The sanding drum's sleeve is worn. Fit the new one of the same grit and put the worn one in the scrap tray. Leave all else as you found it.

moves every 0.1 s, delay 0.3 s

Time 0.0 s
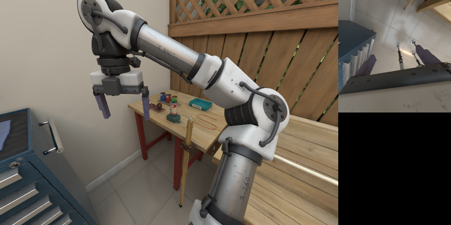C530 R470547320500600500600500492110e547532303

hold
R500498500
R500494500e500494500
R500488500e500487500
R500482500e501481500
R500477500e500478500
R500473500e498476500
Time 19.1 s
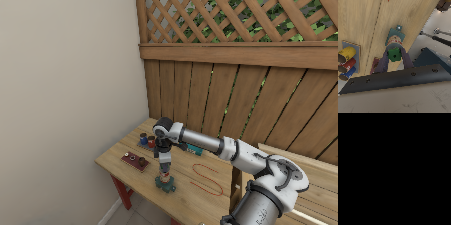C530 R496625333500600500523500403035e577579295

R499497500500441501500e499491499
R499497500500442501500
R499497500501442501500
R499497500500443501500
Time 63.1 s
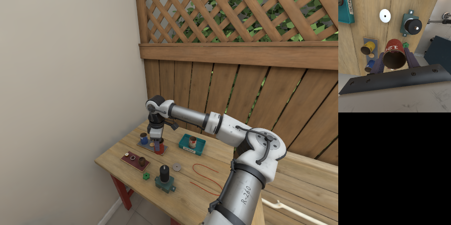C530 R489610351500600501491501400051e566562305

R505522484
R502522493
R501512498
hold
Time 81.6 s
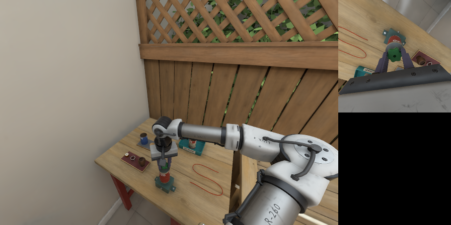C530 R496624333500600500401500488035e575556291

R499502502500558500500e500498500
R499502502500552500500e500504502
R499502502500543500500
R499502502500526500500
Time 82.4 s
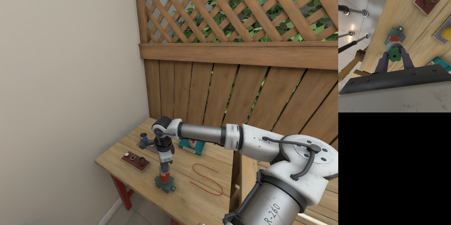C530 R496624333500600500475500597035e575555291

R500502502500501500518
hold
hold
hold
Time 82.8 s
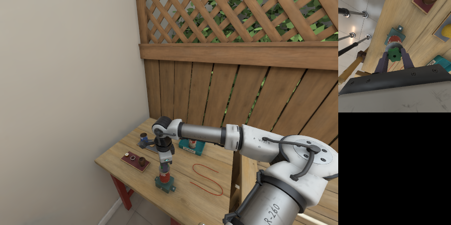C530 R496624333500600500477500597035e575556291

hold
R500502501500500500500
R500500500500497500500
R500499499500483500500
R500499500500467500500
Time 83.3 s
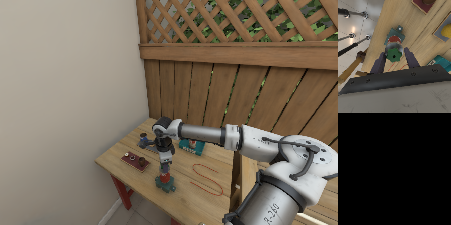C530 R496625333500600500477500597053e575556291

R500500500500454500500
R500499500500447500500
R500499500500443500500e504520504
R500499500501442500500
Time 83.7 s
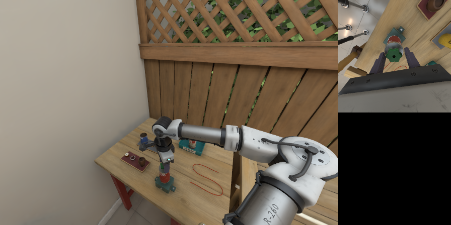C530 R496624333500600500455500589053e575558291

R500500500500442500500
R500500500500442500500
R500500500500442500500
R500500500500442500500
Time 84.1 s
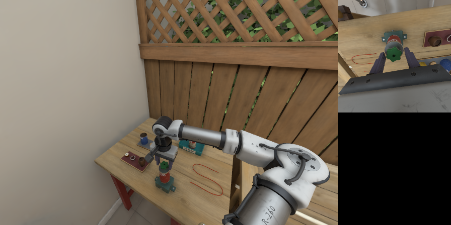C530 R496624333500600500404500529053e577566293

R500500499500441500500e500517504
R499501500500441500500
R500501500501442500500
R500500500500442500500
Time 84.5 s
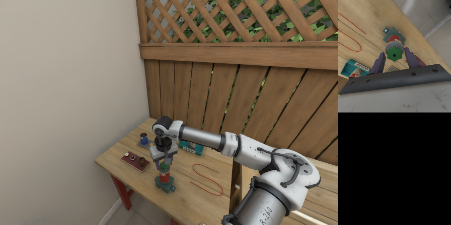C530 R496624333500600500414500448053e577571294

R500500499500442500500
R500500500500442500500e500500500
R500500500500442500500e502496498
R501500500500442500500
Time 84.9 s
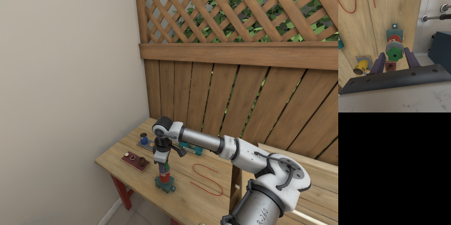C530 R496624333500600500482500402053e577578295

R500500500500442500500
R500500500500442500500e499495500
R500500500500442500500e501491498
R500500500500442500500
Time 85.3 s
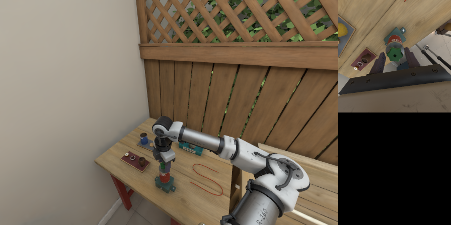C530 R496624333500600500562500421053e577578296

R500500500500442500500
R500500500500443500500e500499500
R500500500501449500500e500491498
R500500500501458500500
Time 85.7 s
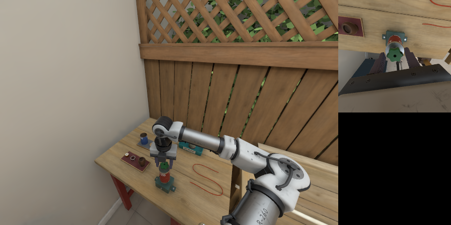C530 R496624333500600500600500494053e577578296

R500500500500475500500
hold
hold
R500500500500500500500
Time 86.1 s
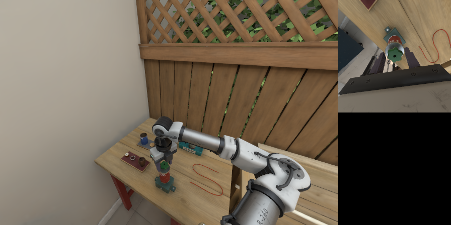C530 R496624333500600501582500557053e577577295

hold
hold
R500500500500500500472
hold
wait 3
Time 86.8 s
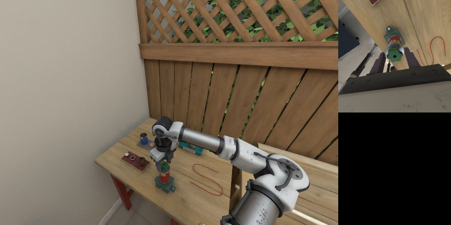C530 R496624333500600500573500569053e577578295

hold
R500500500500503500500
R500500500500516500500
R500500500500532500500
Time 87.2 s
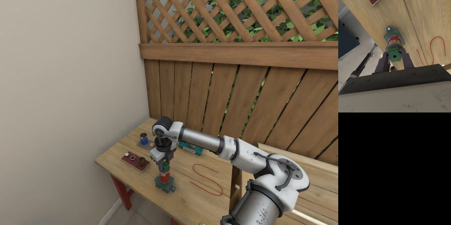C530 R496624333500600500573500569035e577578295

R500500500500546500500
R500500499500554500500
R500500499500558500500
R500500499500558500500
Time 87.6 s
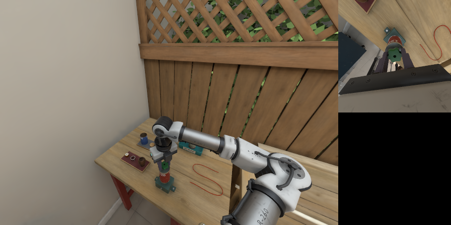C530 R496624333500600500590500543035e577577295

R499500499500558500500
R499500500500558500500
R499500500500558501500
R499500500500558501500
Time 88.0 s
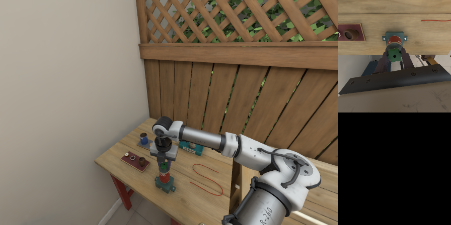C530 R496624333500600500596500472035e577571294

R498500500500558500500
R498500500500558501500
R498500501500558501500e496478495
R498500501500558501500
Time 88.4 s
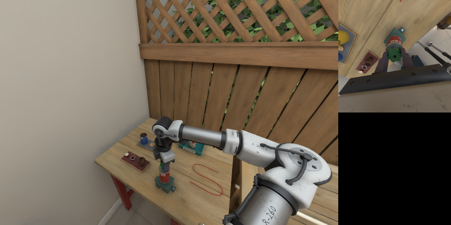C530 R496624333500600500533500406035e576564292

R498500501500559501500e499496499
R498500501500559501500e500501500
R498500502501558501500e500501500
R498500502501558501500e500503501
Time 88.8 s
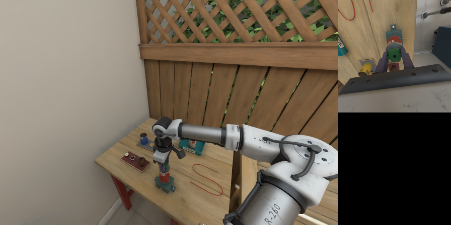C530 R496625333500600500452500412035e575555291

R499500502501558501500
R499500502501558501500e501503500
R499500502501559500500e501503501
R499500502501559500500e500499500
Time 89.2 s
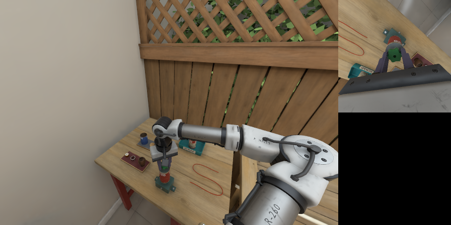C530 R496624333500600500402500478035e575556291

R500500502501558500500e500501500
R500500502501557500500
R500500502501551500500e501498499
R500500502501542500500e502507502
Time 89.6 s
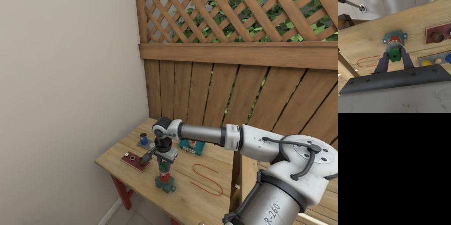C530 R496624333500600500419500559035e575555291

R500500502501525500500
R501500501501510500500
hold
hold
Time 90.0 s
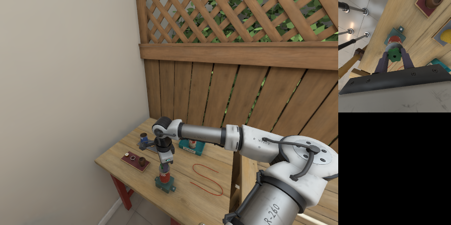C530 R496624333500600500473500596035e575556291

R501500501500500500518
hold
hold
hold
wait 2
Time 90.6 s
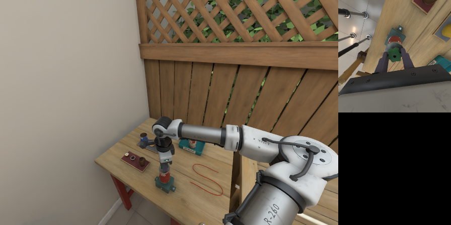C530 R496624333500600499477500597035e575557291

R499500500500497500500
R500500500500483500500
R500500500501467500500
R500500500501454500500e504517503
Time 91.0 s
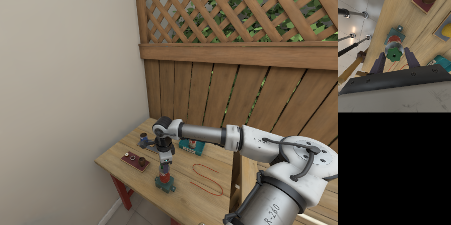C530 R496624333500600500477500597053e575557291

R500500500500446500500
R500500500500443500500
R500500500500442500500
R499500500500442500500
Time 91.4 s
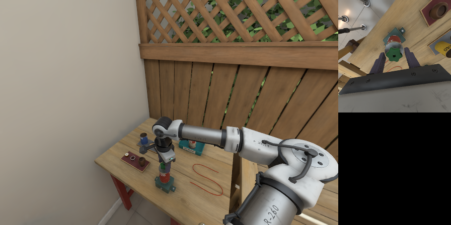C530 R496624333500600500440499580053e576561291

R500500500500442499500e501518505
R500501500500442499500
R500501500500442500500
R500500500500442501500
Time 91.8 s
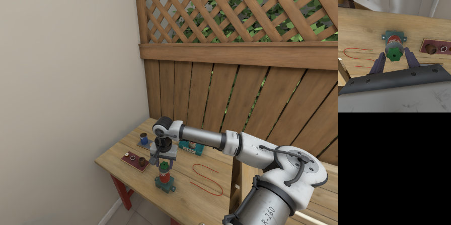C530 R496624333499600500400499509053e577568293

R500500500500442500500
R500500500501441500500
R500500500500441500500
R500500500500442500500
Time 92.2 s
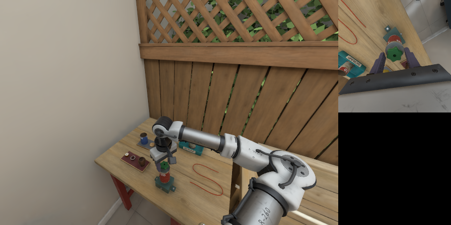C530 R496624333500600500427500431053e577574295

R500500500500442500500e501497499
R500500500500442500500
R500500500500442500500
R500500500500442500500
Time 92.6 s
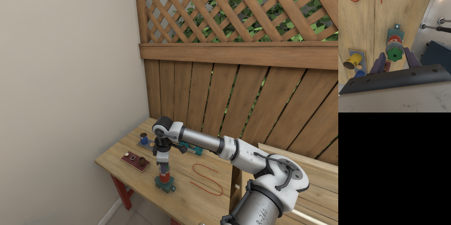C530 R496624333500600500503500400053e577579296

R500500500500442500500e500494499
R500500500500442500500e501491498
R500500500500442500500
R500500500500442500500
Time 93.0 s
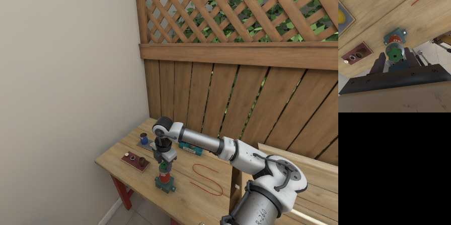C530 R496624333500600500577500436053e577580296

R500500500500443500500e500499500
R500500500501449500500e501489497
R500500500501458500500
R500500500500475500500
